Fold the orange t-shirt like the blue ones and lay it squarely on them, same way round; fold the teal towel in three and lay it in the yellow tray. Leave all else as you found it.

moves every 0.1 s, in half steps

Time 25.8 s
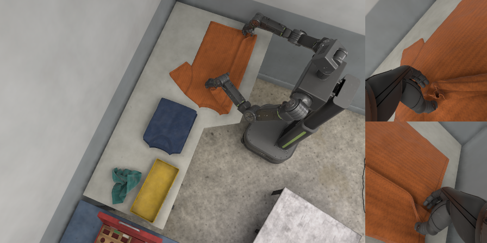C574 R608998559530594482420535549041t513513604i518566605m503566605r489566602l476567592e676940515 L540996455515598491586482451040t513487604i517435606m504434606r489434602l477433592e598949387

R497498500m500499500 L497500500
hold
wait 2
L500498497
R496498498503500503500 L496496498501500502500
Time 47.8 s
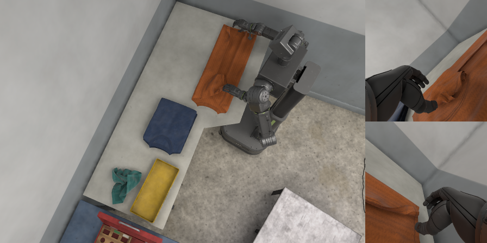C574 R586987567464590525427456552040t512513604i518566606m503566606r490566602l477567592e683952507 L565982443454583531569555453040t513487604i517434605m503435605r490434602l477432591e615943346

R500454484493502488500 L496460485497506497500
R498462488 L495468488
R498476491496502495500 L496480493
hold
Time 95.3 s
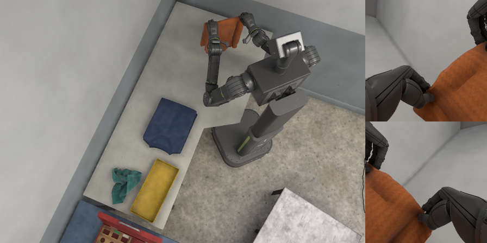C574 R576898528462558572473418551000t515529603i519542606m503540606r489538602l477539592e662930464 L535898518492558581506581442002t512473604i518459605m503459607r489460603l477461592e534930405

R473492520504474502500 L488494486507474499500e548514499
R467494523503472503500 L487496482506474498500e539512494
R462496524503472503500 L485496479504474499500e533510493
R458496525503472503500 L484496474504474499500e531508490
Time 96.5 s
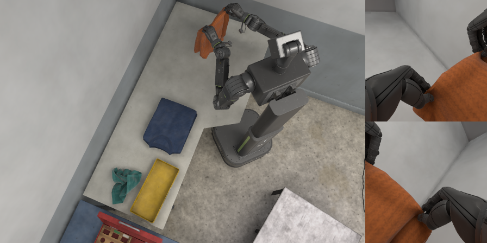C574 R554897540432553550457415531000t515529603i519542606m503540606r489538602l477539592e662916487 L525897508459553575531585457002t511473604i518459605m503459607r489459603l477461592e548934401

R447498518500478500500 L480498483504478499500e511502504
R445498515500478500500 L479498484504480499500e507500505
R443498513500478500500 L477498485503480497500e502500506
R441498510500478500500 L476498486503480497500e501498507
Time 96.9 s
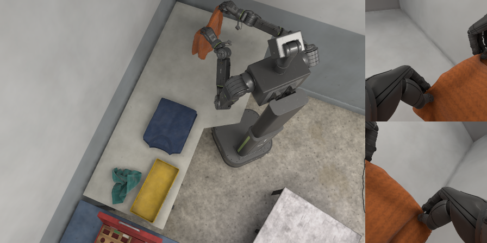C574 R546897542426553542454415526000t515529603i519542606m503540606r489538602l477539592e657909494 L522897506452552571536585462002t511473604i518459605m503459607r489459603l477461592e550934402

R442498509500480500500 L476498486502482499500e499498508
R460498505500486500500 L484498490502486499500e498500507
Le498500504
hold
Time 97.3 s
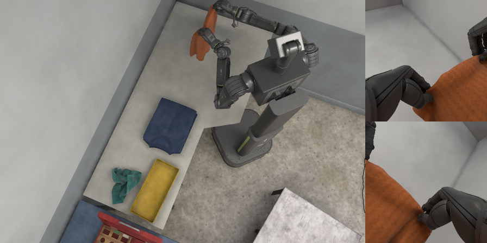C574 R537897544422553534452415521000t516529603i519543606m503540606r489538602l477539592e652903499 L518897504446552566540585466002t511473604i518459605m503459607r489459603l477461592e550934402

hold
L502498496
hold
R496498498502498499500 L499498496
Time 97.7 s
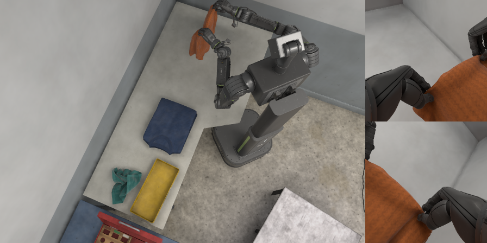C574 R537896544422553534452415521000t516529603i519543606m503540606r489538602l477539592e652903499 L518897504446552566540585466002t511473604i518459605m503459607r489459603l477461592e550934402

R479498499502494499500 L492498494502494499500
R459498503500486500500 L485498492502488499500e494500508
R443498503500482500500 L477500491503484497500e491498510
R436498504500480500500 L474498491504482499500e485498513
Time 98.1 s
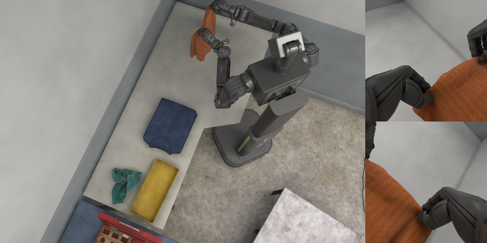C574 R531897544420553529450415518000t516529603i519543606m503540606r489538602l477539592e647899501 L516897503443552564543585469002t511473604i518459605m503459607r489459603l477461592e549934403

R432498502500480500500 L471498490504482499500e486496514
R432498502500480500500 L473498489504480499500e484496516
R433496501500480500500 L474498491503482497500e483494517
R438496500500480500500 L475498492503482497500e483494517
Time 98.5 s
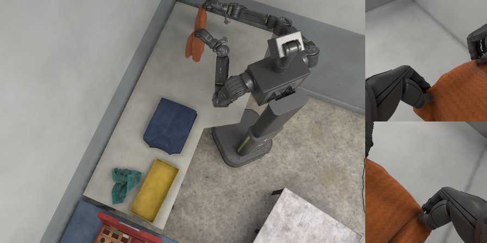C574 R520897545417553520449415512000t516529603i519543606m503540606r489538602l477539592e635890504 L511897502437551559546585475002t511473604i518459605m503459607r489459603l477461592e547933405

R446496498500484500500 L479496494502486499500e482494515
R459496498500488500500 L483496496502488499500e480494514
R476496496
R492496496502496499500 L497498497
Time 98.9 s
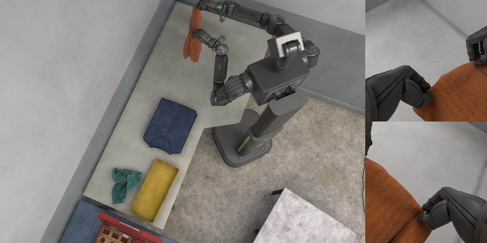C574 R512897545416553513448415508000t516529603i519543606m503540606r489538602l477539592e624884502 L507897502433551554549585479002t511473604i518459605m503459607r489459603l477461592e544933407

hold
hold
hold
hold
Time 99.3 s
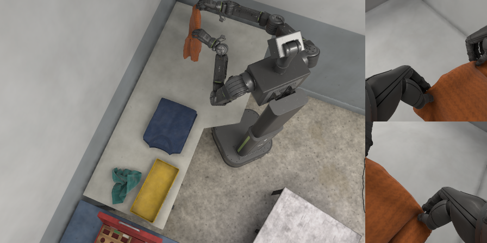C574 R511896544416553513447415507000t516529603i519543606m503540606r489538602l477539592e624883502 L507897502433551554549585480002t511473604i518459605m503459607r489459603l477461592e543932407

hold
hold
L502498496
R503498495
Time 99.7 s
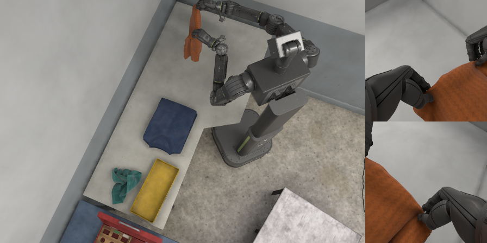C574 R511896544416553513447415507000t516529603i519543606m503540606r489538602l477539592e624883502 L507897502433551554549585480002t511473604i518459605m503459607r489459603l477461592e543933407

hold
L502498496
hold
hold
hold
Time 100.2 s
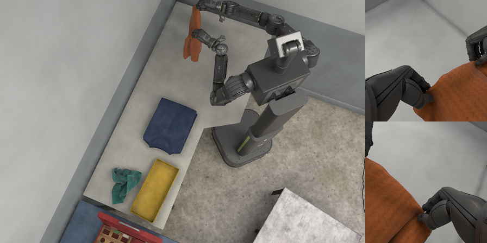C574 R511897544416553513447415507000t516529603i519543606m503540606r489538602l477539592e624883502 L507897501433551554549585480002t511473604i518459605m503459607r489459603l477461592e543933407

B500500503
B500500509
B501501518
B502502527
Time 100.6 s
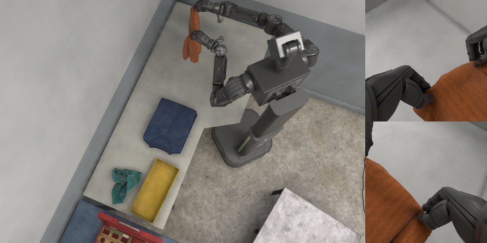C574 R506896541416553510447415506000t516529603i519543606m503540606r489538602l477539592e621883502 L504897498431551552549585481002t511473604i518459605m503459607r489459603l477461592e543933405

R500498497 B502502535
B502502543
B503503550
B503503558
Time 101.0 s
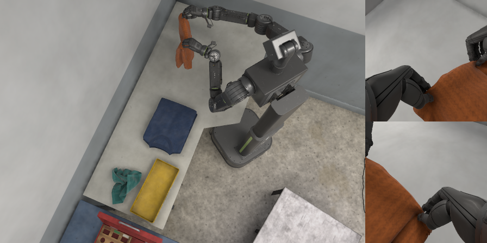C574 R487896526415553499447415499000t516529603i519543606m503540606r489538602l477539592e607883503 L490897483425551542552585488002t511473604i518459605m503459607r489459603l477461592e542933397

B503504564
B504504570
B505504574
B504504578
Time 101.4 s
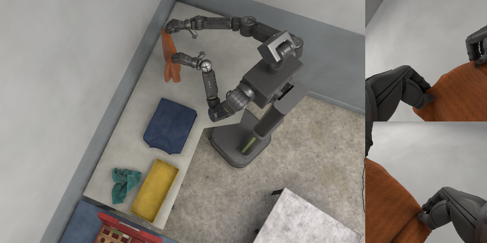C574 R465896502417553484448415489000t516529603i519543606m503540606r489538602l477539592e585883500 L475897460419551528553585497002t510473604i518459605m503459607r489459603l477461592e541933383

Lt508460477 B504505581
B504505584
R505496496 B505505586
B505505587
